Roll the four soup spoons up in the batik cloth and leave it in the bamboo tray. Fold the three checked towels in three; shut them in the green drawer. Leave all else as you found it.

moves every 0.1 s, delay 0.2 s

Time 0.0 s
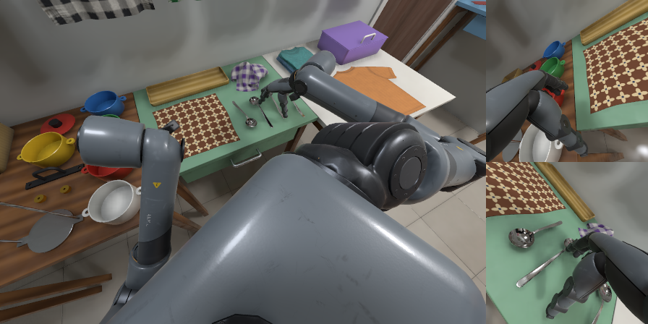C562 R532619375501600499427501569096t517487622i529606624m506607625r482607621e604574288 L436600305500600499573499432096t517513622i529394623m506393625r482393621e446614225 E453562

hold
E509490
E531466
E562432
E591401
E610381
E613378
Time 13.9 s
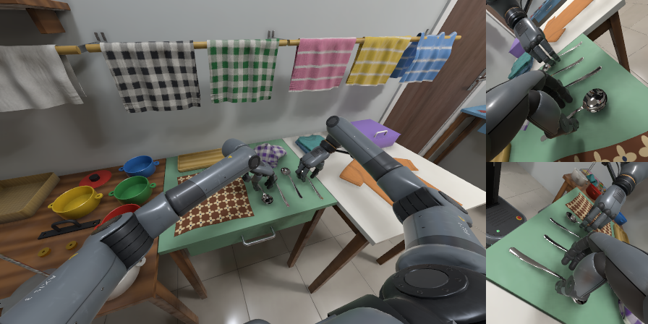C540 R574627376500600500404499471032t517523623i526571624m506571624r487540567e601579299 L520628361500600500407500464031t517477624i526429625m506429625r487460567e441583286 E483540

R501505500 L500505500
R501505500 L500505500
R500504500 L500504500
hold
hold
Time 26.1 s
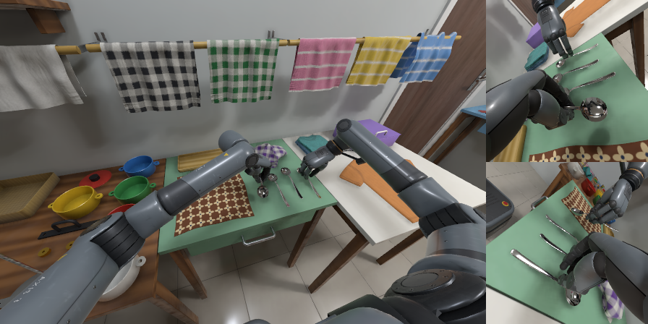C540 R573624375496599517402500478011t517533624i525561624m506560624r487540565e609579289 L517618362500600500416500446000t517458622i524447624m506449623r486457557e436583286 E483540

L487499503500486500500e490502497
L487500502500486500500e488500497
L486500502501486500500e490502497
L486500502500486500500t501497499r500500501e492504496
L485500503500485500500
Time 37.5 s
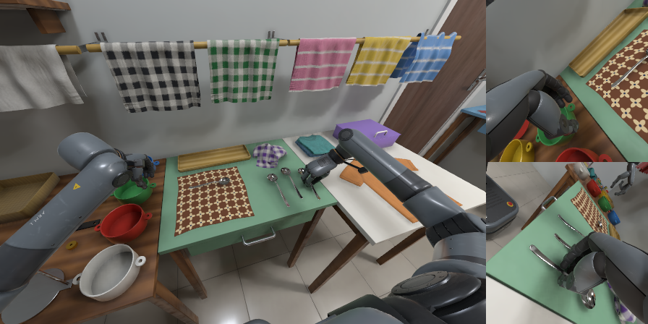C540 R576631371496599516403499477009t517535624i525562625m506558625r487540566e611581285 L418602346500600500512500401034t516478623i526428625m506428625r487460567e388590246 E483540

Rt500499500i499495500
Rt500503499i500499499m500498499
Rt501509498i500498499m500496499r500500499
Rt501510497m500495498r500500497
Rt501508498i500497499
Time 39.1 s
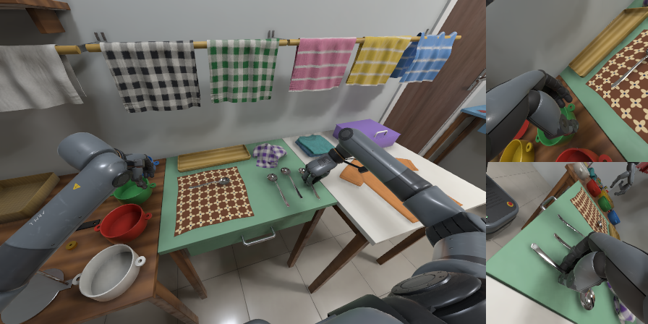C540 R576630371496599516403500477003t517536624i524558625m506555625r487542558e611581285 L418602346500600500512500401034t516478623i526428625m506428625r487460567e388590246 E483540

R500491500
R500491500t500505498
R500491500t500504499i500498500m500497499r500500501
R500491499i500499500r500500502
R500492499
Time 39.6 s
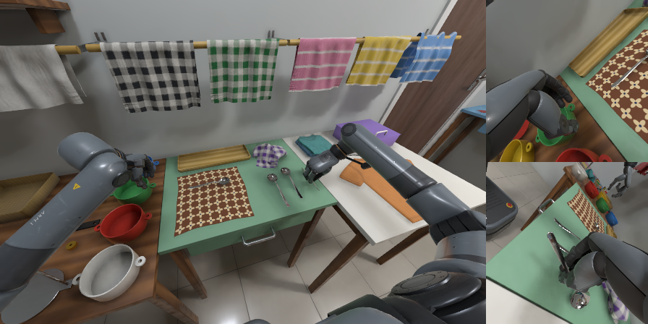C540 R576625371496599516403500477000t517540623i524555624m506552624r487542558e611579285 L418602346500600500512500401034t516478623i526428625m506428625r487460567e388590246 E483540

R500495500r500499502
R500497500
R500498500
hold
hold
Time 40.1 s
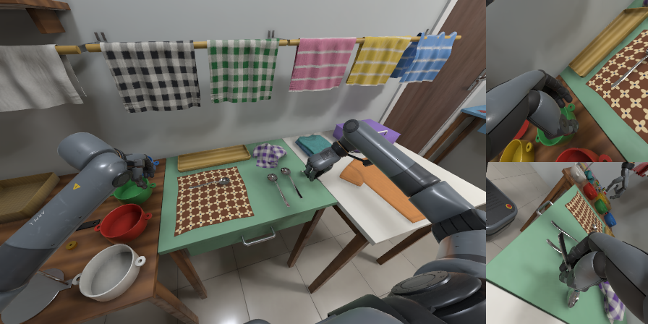C540 R576622371496599517403500477000t517541623i524555624m506552624r487541560e612578285 L418602346500600500512500401034t516478623i526428625m506428625r487460567e388590246 E483540

hold
R500502500r500500501
R500504500
R500507500
R500509500
R500510500
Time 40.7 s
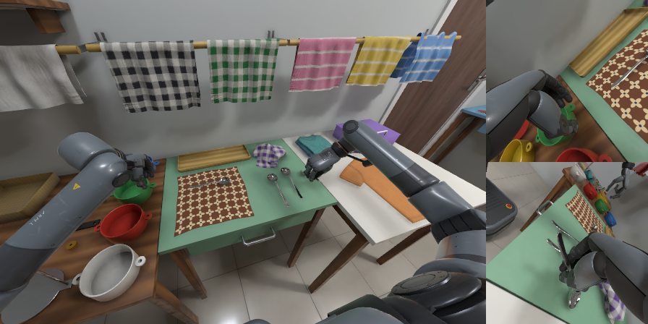C540 R576623371496599516403500477000t517541623i524555624m506552624r487541561e612579285 L418602346500600500512500401034t516478623i526428625m506428625r487460567e388590246 E483540

R500509500
R500509499
R500509499
R500507500
R500504500
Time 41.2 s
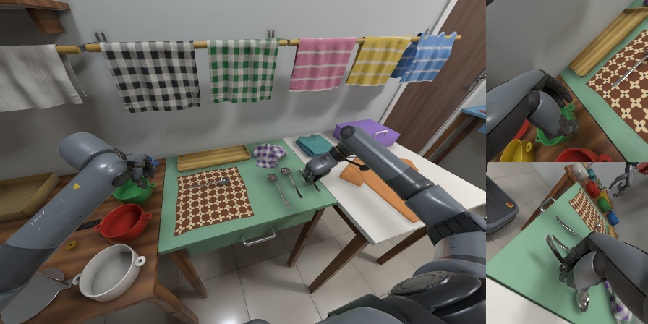C540 R576629370496599516403500477000t517541623i524555624m506552624r487541561e611581285 L418602346500600500512500401034t516478623i526428625m506428625r487460567e388590246 E483540

hold
R500500500
hold
hold
hold
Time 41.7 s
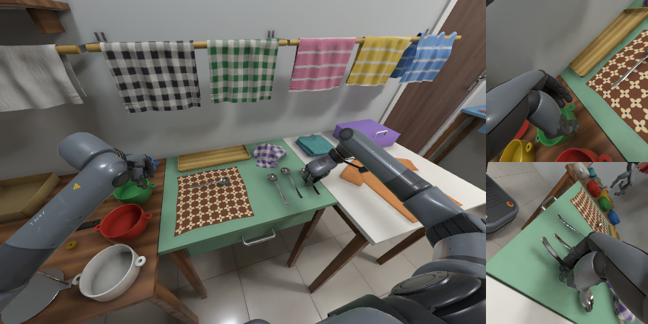C540 R576630371496599517403500477000t517541623i524555624m506552624r487541561e611581285 L418602346500600500512500401034t516478623i526428625m506428625r487460567e388590246 E483540

Rt500496500i500503500m500504500r500500501
Rt500489501i501510501m500512501r500499503
Rt500484501i501514501m500517501r500499505
Ri501511500
Rt500492500m500507500
hold
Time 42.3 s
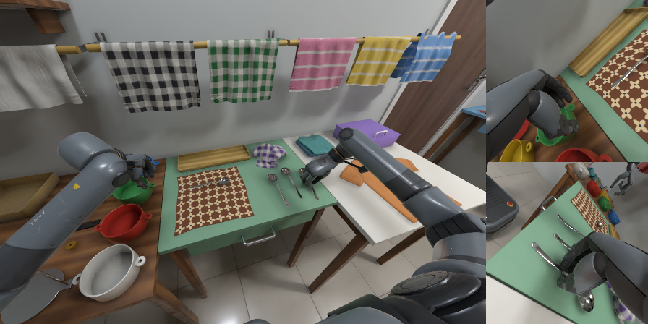C540 R576630371496599516403500477021t517528624i525567625m506566625r487540565e611581285 L418602346500600500512500401034t516478623i526428625m506428625r487460567e388590246 E483540

hold
hold
hold
hold
hold
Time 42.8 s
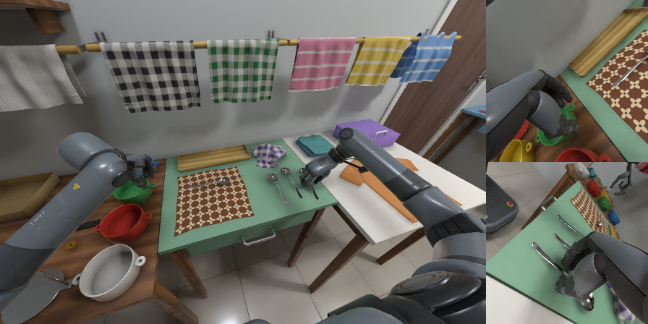C540 R576630371496599516403500477030t517523623i526570624m506570625r487540566e611581285 L418602346500600500512500401034t516478623i526428625m506428625r487460567e388590246 E483540

R500493501497502499500
R499485502494504499500
R499478503490507498500
R499477503488509498500e497485514
R499483503491513499500e500490507
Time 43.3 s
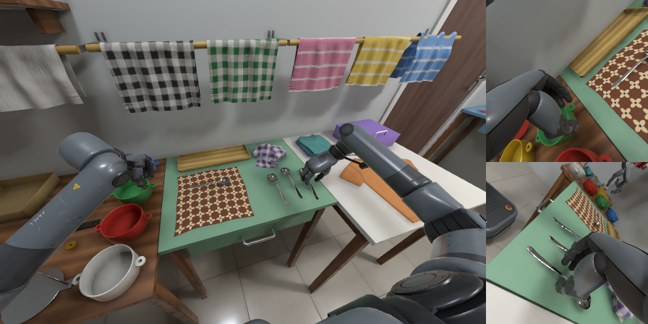C540 R576626371497599511402499481030t517523624i526570624m506570625r487540566e610580286 L418602346500600500512500401034t516478623i526428625m506428625r487460567e388590246 E483540

R499491502495516499500e505495495
R500496501498517500500
R500496501500517500500
R499497501500517500500
R499497501500518500500
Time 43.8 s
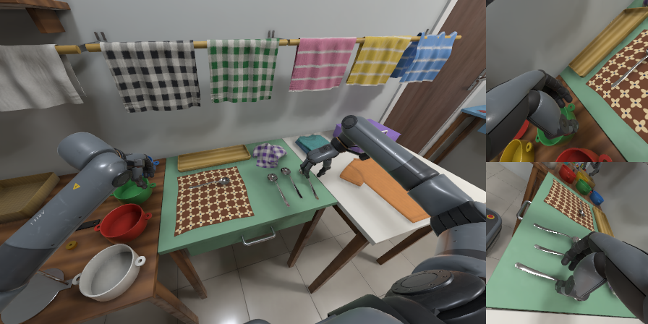C540 R576619372500600499400500508030t517523624i526570624m506570625r487540566e611576287 L418602346500600500512500401034t516478623i526428625m506428625r487460567e388590246 E483540

R500497501501518500500
R500497500501517500500
R500498500500517500500
R499498501500518501500e508490487
R499499501500518500500
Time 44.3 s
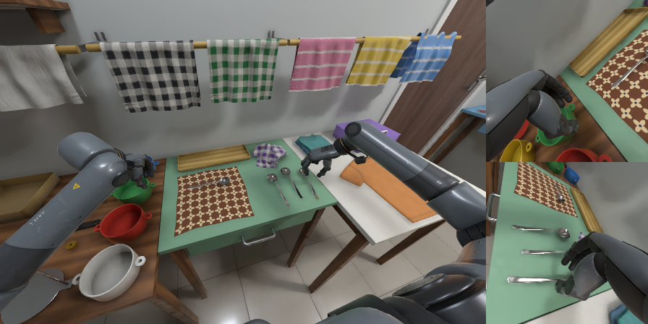C540 R576618373500600500408500540030t517523624i526570624m506570625r487540566e616574280 L418602346500600500512500401034t516478623i526428625m506428625r487460567e388590246 E483540

R500498501500517500500
R500498500500517500500
R500499500500518500500
R500499500500518500500
R499499501500517500500
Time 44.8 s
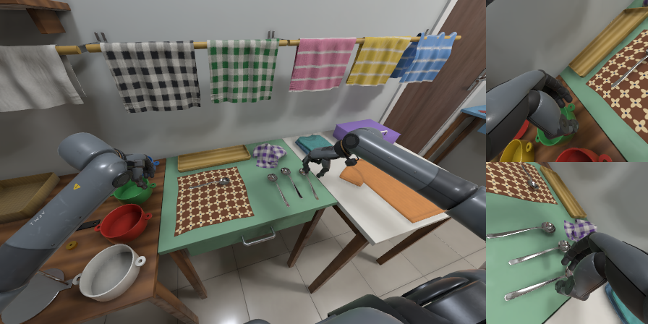C540 R575617373500600500427500568030t517523624i526570624m506570625r487540566e620569273 L418602346500600500512500401034t516478623i526428625m506428625r487460567e388590246 E483540

R499500501500517500500
R499500500499518500500
R500499500500518500500
R500499501500517500500
R499500501500517500500
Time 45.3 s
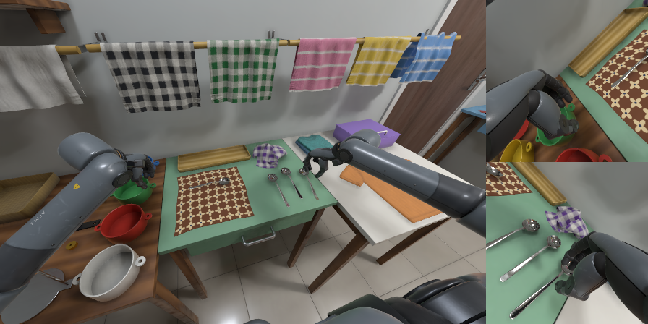C540 R575617374500600499454501589030t517523624i526570624m506570625r487540566e622566270 L418602346500600500512500401034t516478623i526428625m506428625r487460567e388590246 E483540

R499500501500518500500
R499500501500518500500
R500500501500518500500e499501503
R500501501500517500500
R500501501500517500500
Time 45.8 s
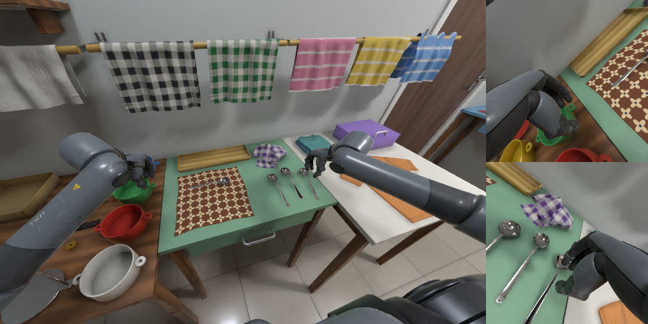C540 R575617374500600500485500599030t517523624i526570624m506570625r487540566e622567269 L418602346500600500512500401034t516478623i526428625m506428625r487460567e388590246 E483540

R499501501500518500500
R499501501500518500500
R499502501500517500500
R500502501499517500500
R500502501499517500500
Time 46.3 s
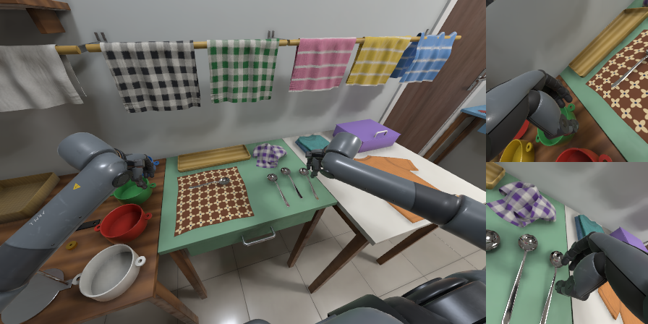C540 R575617375500600500519500598030t517523624i526570624m506570625r487540566e620569272 L418602346500600500512500401034t516478623i526428625m506428625r487460567e388590246 E483540

R500502501500518500500
R499502501500518500500
R499502501499517500500
R500503501499517500500
R500503501500517500500
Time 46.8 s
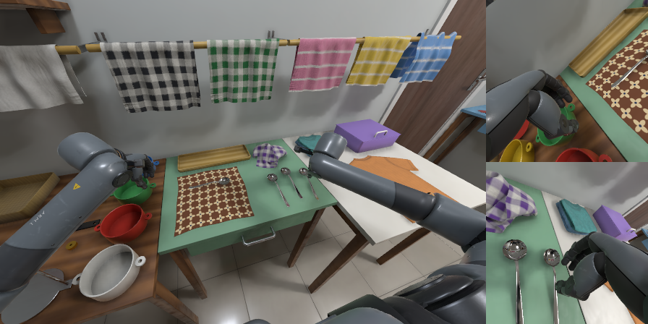C540 R575618375499600500550500587030t517523624i526570624m506570625r487540566e617574278 L418602346500600500512500401034t516478623i526428625m506428625r487460567e388590246 E483540

R500503501500517500500
R500503501499518499500
R500504501499518499500
R499504501500517500500
R500504501500517500500
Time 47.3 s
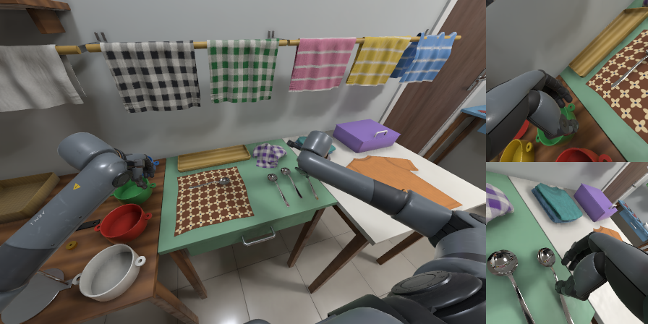C540 R575620376500600500576500565030t517523624i526570624m506570625r487540566e611580285 L418602346500600500512500401034t516478623i526428625m506428625r487460567e388590246 E483540

R500504501499517500500
R500504501499517500500
R500504501500517500500
R500504501500516500500e488505511
R500504500499514499500e489503510
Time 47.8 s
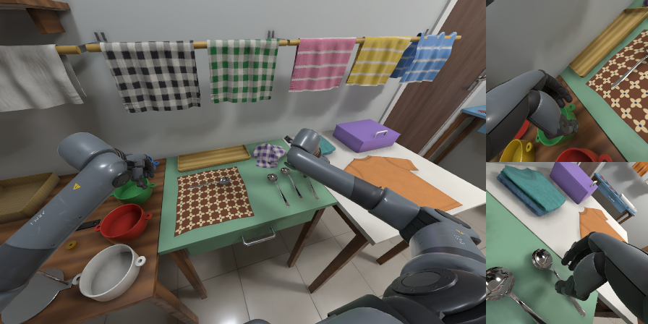C540 R575622376499600500593501538030t517523624i526570624m506570625r487540566e604586291 L418602346500600500512500401034t516478623i526428625m506428625r487460567e388590246 E483540

R500503501500511499500e493500508
R500502501500508500500
Re499497503
hold
hold
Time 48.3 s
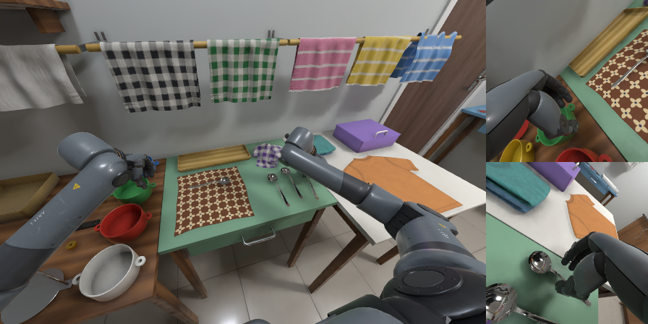C540 R575624377500600500599500517030t517523624i526570624m506570625r487540566e599588296 L418602346500600500512500401034t516478623i526428625m506428625r487460567e388590246 E483540

hold
R500503500
R500505500
R501508500500501500500
R502509500
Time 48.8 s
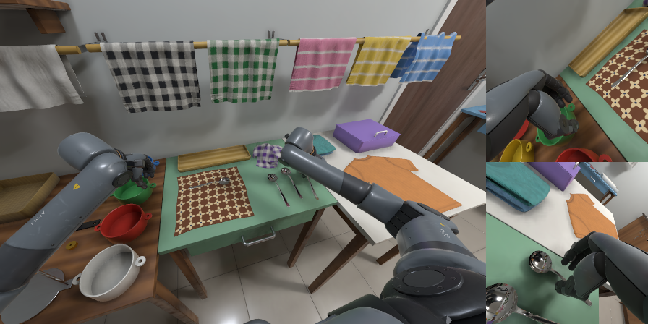C540 R575625377500600500599500517030t517523624i526570624m506570625r487540566e599587296 L418602346500600500512500401034t516478623i526428625m506428625r487460567e388590246 E483540

R502510500500501500500
R502510500
R501508501
R501505500
hold
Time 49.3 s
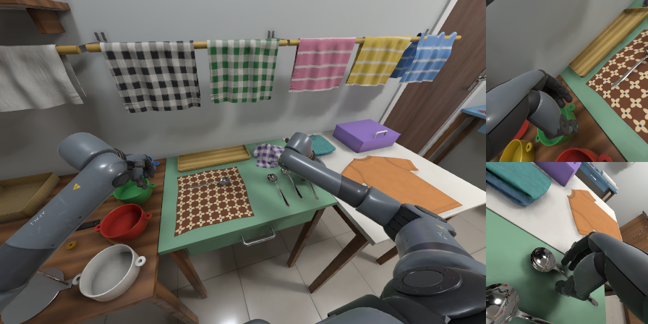C540 R576630377500600500599500516030t517523624i526570624m506570625r487540566e599589295 L418602346500600500512500401034t516478623i526428625m506428625r487460567e388590246 E483540

R500500500
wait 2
Rt500503500i500498500m500497500
Rt500506500i500496500m500495500
Ri500496500m500495500
Rt500504500i500496500m500495500
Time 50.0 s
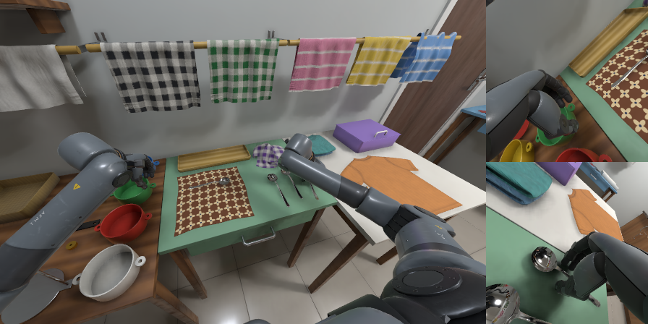C540 R576630377500600500599500516029t517524624i526570624m506569625r487540566e598589295 L418602346500600500512500401034t516478623i526428625m506428625r487460567e388590246 E483540

Rt500504500i500496500m500495500
Ri500496500m500495500
Rt499504500i500495500m500495500
Rt499504500i500495500m500495500
Rt500504500i500495500m500495500
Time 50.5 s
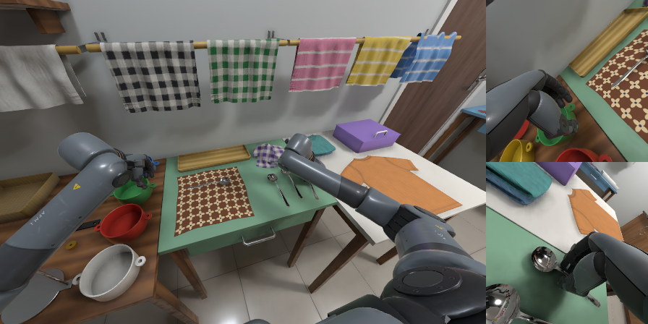C540 R576630377500600500599500516014t517531624i525563625m506561625r487540566e598589295 L418602346500600500512500401034t516478623i526428625m506428625r487460567e388590246 E483540

Rt500504500i500495500m500494500
Rt500504500i500495500m500495500
Rt500505500i500495500
Rt500502499i500499499m500498498
Rt501508497i500497498m500496497r500500498
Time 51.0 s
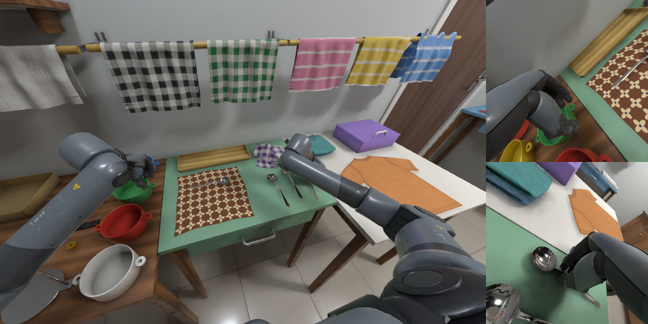C540 R576630377500600500599500516001t517537624i524555625m506553625r487540566e598589295 L418602346500600500512500401034t516478623i526428625m506428625r487460567e388590246 E483540

Rt502513495i500495497m500493496r500500497
Rt501513495i500494498r500500497
Rt501511496m500495498r500500497
Rr500500497
Rt501508497i500496498m500497498r500500497
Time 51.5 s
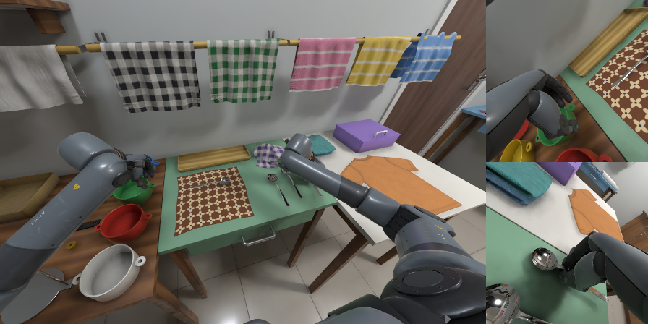C540 R576630377500600500599500516000t517542622i524553623m506549623r487540564e598589295 L418602346500600500512500401034t516478623i526428625m506428625r487460567e388590246 E483540

Rt501503499i500498499m500498499r500500497
Rt500502500m500499500
Ri500498500r500501498
hold
Rr500501499
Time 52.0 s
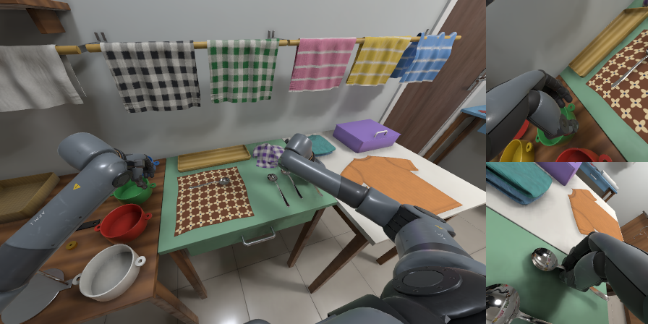C540 R576630377500600500599500516000t517541622i524553624m506549623r487540559e598589295 L418602346500600500512500401034t516478623i526428625m506428625r487460567e388590246 E483540

R500498500t501504498i500497499m500498499r500501499
R500495500t501505498r500501499
R500491500m500497499r500501499
R500489499t500504499m500498499
R500488500
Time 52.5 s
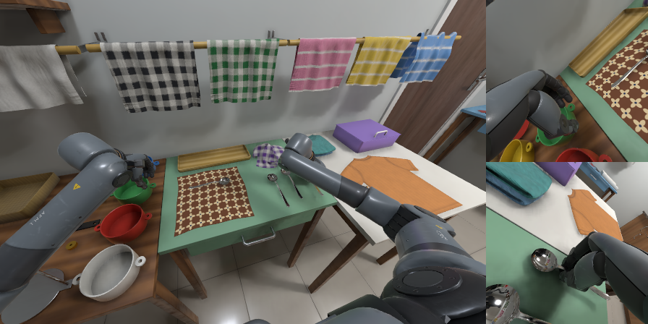C540 R576630377500600500599500516000t517542622i524553624m506549624r487542557e598589295 L418602346500600500512500401034t516478623i526428625m506428625r487460567e388590246 E483540

R500489500
R500489500e504490503
R500489500e506487503
R500489500t500505498i500497499m500498499e505487503
R500491499t500504498e504489502
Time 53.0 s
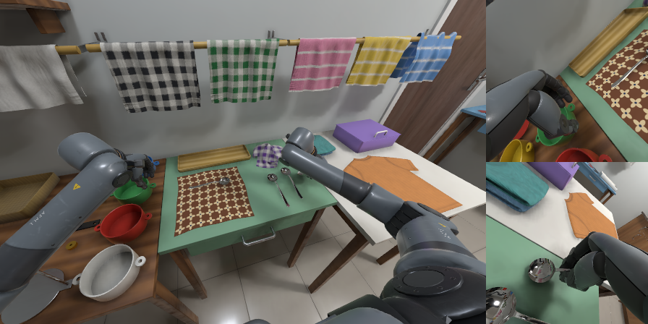C540 R576624377500600500599500516000t517542623i524553624m506549624r486542557e599586296 L418602346500600500512500401034t516478623i526428625m506428625r487460567e388590246 E483540

R500493500e503491502
R500496500t500504499e502495501
R500497500
hold
hold
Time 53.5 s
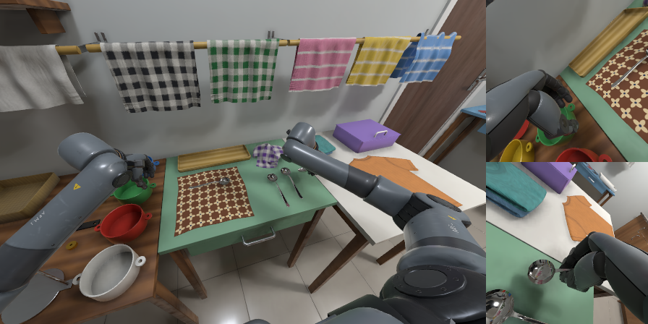C540 R576620377500600500599500515000t517541622i524552624m506549624r486542557e601581298 L418602346500600500512500401034t516478623i526428625m506428625r487460567e388590246 E483540

hold
R495497500500497500500e501496501
R489495499500494500500e503491502
R483491499500490500500e504486503
R479489498500487500500e504484503
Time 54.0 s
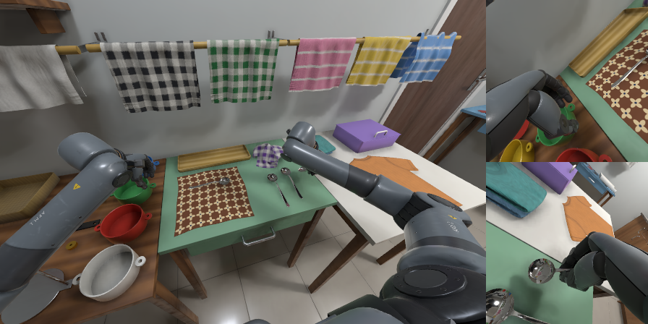C540 R575619377500600500599500517000t517542623i524552624m506549624r486542557e602580298 L418602346500600500512500401034t516478623i526428625m506428625r487460567e388590246 E483540

R476490498500485500500e503483504
R475493497500485500500
R473495497500486501500
R470497497500487501500
R468499496500487500500
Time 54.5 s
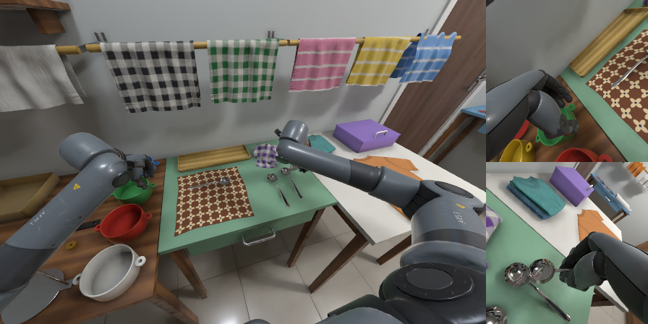C540 R564614376500600500592500540000t517542623i524552624m506549624r486542557e603573300 L418602346500600500512500401034t516478623i526428625m506428625r487460567e388590246 E483540

R467499495501488500500
R466499495501489501500
R467499495500489501500
R467500495500489500500e487502510
R466500494500489500500
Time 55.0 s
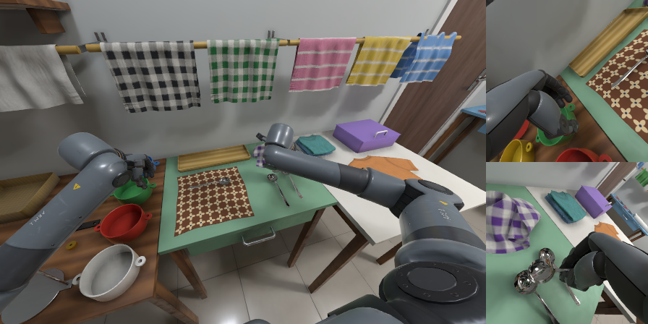C540 R546614374500600500580500560000t517542623i524552624m506549624r486542557e598576303 L418602346500600500512500401034t516478623i526428625m506428625r487460567e388590246 E483540

R466499494500490501500
R467500494500490501500
R467500494500490500500
R467500494500490500500
R467499494501490501500
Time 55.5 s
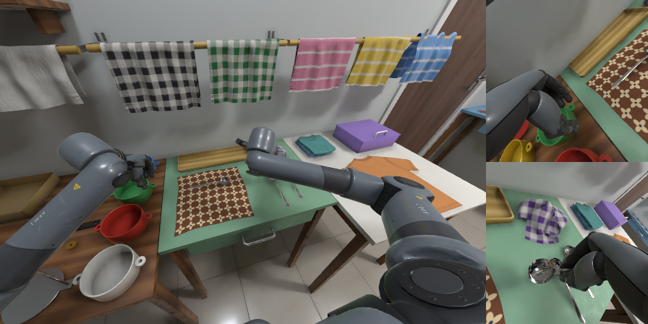C540 R528614372500600500566501575000t517542623i524552624m506549624r486542557e590578308 L418602346500600500512500401034t516478623i526428625m506428625r487460567e388590246 E483540

R467500494500490501500e484501509
R467500494500490501500e483500509
R466500494500490500500e481501509
R466500494500490500500
R467500495500490501500
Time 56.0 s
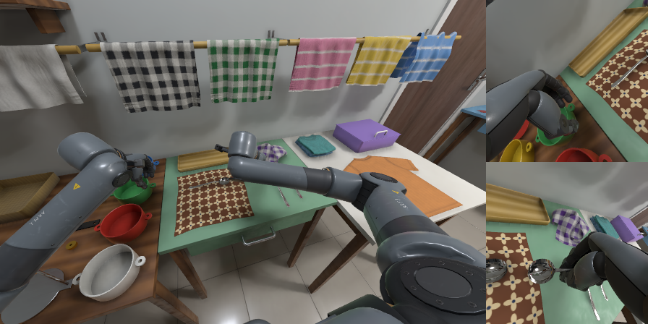C540 R510614369500600500551501586000t517542623i524552624m506549624r486542557e581580313 L418602346500600500512500401034t516478623i526428625m506428625r487460567e388590246 E483540

R467500495501490501500
R466500495501490500500
R466500495500490500500
R466500495500489501500
R467502496500491501500e480497505
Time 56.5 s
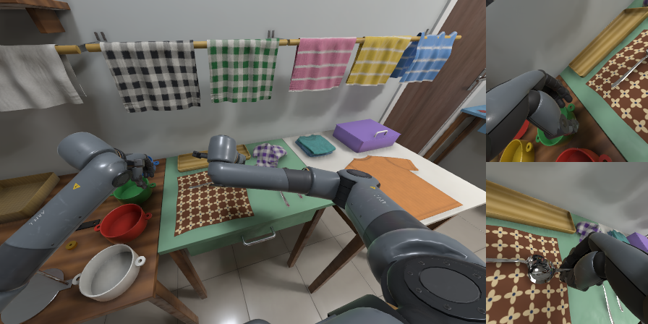C540 R491614366500600500534500594000t517542623i524552624m506549624r486542557e569581317 L418602346500600500512500401034t516478623i526428625m506428625r487460567e388590246 E483540

R467504497500492501500t501506498m500497499
R467507498500493501500t501505498m500498499
R468510498500494500500t501506498i500497499m500497499
R471510498501495500500t501508497i500496498m500496498
R476511498501495501500t501509497i500495498
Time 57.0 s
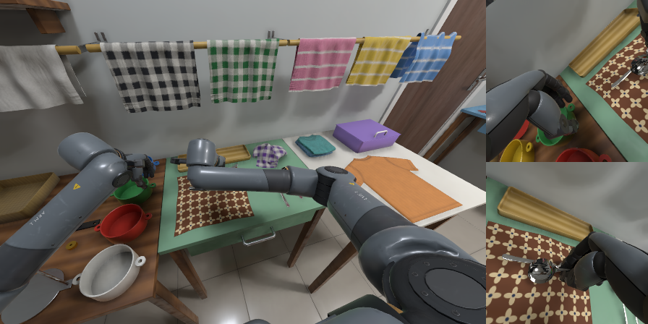C540 R473617365500600499518501598000t517542623i524552624m506549624r486542557e557580320 L418602346500600500512500401034t516478623i526428625m506428625r487460567e388590246 E483540

R482508499500496501500t501511496i500495498m500495497
R488505500t501512495i500494498
R493502500500499501500t501509497i500495499m500496498
Rt500504498i500498499m500498499
Rt500503499i500498499
